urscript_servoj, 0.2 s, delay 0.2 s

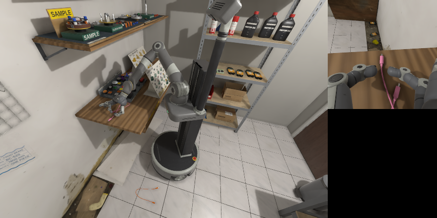R joints 77 57 61 125 3 5 -7, 608 -46 905, 58 48 -66, 74 -65 18, 22, tips 0 -24 158, 30 123 158, 0 22 160, -30 124 158. Torso joints 754. Base. Camera 379 812 1689, -18 -72 -67, -98 20 5
servoj([1.3372, 0.9984, 1.0610, 2.1857, 0.0484, 0.0833, -0.1188])
rq_move(219)
set_thumb([0.000, -0.024, 0.158])
set_index([0.030, 0.123, 0.158])
set_middle([0.000, 0.022, 0.160])
set_ring([-0.030, 0.124, 0.158])
set_torso([0.754])
set_base([0.000, 0.000, 0.0000])

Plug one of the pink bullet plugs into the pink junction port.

servoj([1.2502, 1.0466, 1.0138, 2.1360, 0.0461, 0.0475, -0.1181])
rq_move(218)
set_thumb([0.000, -0.023, 0.158])
set_index([0.030, 0.125, 0.157])
set_ring([-0.030, 0.125, 0.157])
